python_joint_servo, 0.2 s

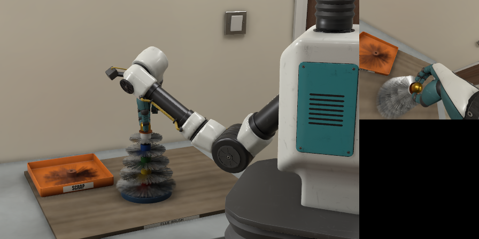R joints 37 12 89 -23 -103 49, 538 -396 981, 0 0 -100, 44 -90 0, 31, tips 14 23 125, 24 69 125, 6 69 125, -10 42 57, -22 41 52. Torso joints 359. Base. Camera -97 1001 1468, 34 -89 -29, -93 -36 0
arm.servo_j([0.647, 0.202, 1.557, -0.394, -1.806, 0.864])
arm.gripper.move(0.031)
arm.move_thumb(0.014, 0.023, 0.125)
arm.move_index(0.024, 0.069, 0.125)
arm.move_middle(0.006, 0.069, 0.125)
arm.move_ring(-0.010, 0.042, 0.057)
arm.move_little(-0.022, 0.041, 0.052)
torso.move(0.359)
base.move(0.000, 0.000, 0.000)

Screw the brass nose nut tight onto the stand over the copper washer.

arm.servo_j([0.552, 0.331, 1.726, -0.049, -1.710, 0.549])
arm.gripper.move(0.033)
arm.move_thumb(0.015, 0.022, 0.125)
arm.move_index(0.024, 0.070, 0.125)
arm.move_middle(0.006, 0.071, 0.125)
arm.move_ring(-0.010, 0.040, 0.064)
arm.move_little(-0.021, 0.039, 0.057)
